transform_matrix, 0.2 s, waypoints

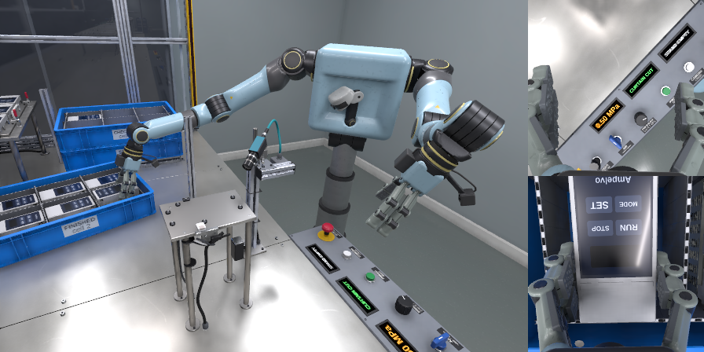R 467 -750 878, 35 -21 -91, -52 -85 -1, 69. L 652 95 1136, -3 -46 -89, -100 6 0, 104. Camera 1222 16 1486, -85 -25 -47, -31 95 5
right matrix: 0.775 -0.524 0.354 0.467 -0.482 -0.852 -0.206 -0.750 0.410 -0.011 -0.912 0.878; gripper: 0.069
left matrix: -0.058 -0.998 -0.027 0.652 -0.885 0.064 -0.461 0.095 0.461 -0.003 -0.887 1.136; gripper: 0.104

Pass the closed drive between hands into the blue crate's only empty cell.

right matrix: 0.774 -0.524 0.355 0.467 -0.481 -0.852 -0.209 -0.749 0.412 -0.009 -0.911 0.862; gripper: 0.060
left matrix: -0.066 -0.997 -0.030 0.652 -0.886 0.072 -0.458 0.096 0.459 -0.003 -0.888 1.135; gripper: 0.103
